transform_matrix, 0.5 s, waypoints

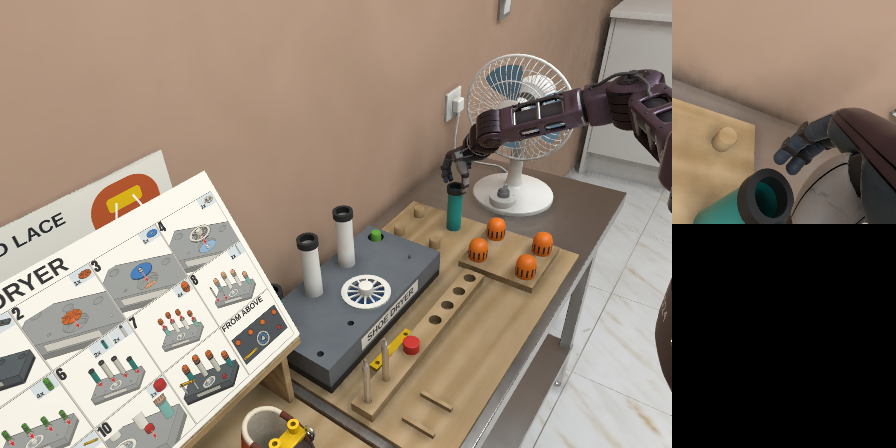R 436 -584 140, 0 0 -100, 66 -75 0, 48, tips 12 9 104, 20 69 105, 5 70 105, -8 34 55, -18 33 50. Base. Camera 322 514 794, 30 -77 -57, -95 -31 -8
matrix: 0.750 0.661 0.003 0.436 0.661 -0.751 0.002 -0.584 0.004 0.001 -1.000 0.140; gripper: 0.048; thumb: 0.012 0.009 0.104; index: 0.020 0.069 0.105; middle: 0.005 0.070 0.105; ring: -0.008 0.034 0.055; little: -0.018 0.033 0.050
base: 0.000 0.000 0.000

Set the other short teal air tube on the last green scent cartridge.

matrix: 0.751 0.660 0.005 0.436 0.660 -0.751 0.002 -0.584 0.005 0.002 -1.000 0.128; gripper: 0.042; thumb: 0.013 0.014 0.105; index: 0.020 0.065 0.105; middle: 0.005 0.065 0.105; ring: -0.008 0.034 0.056; little: -0.017 0.033 0.049
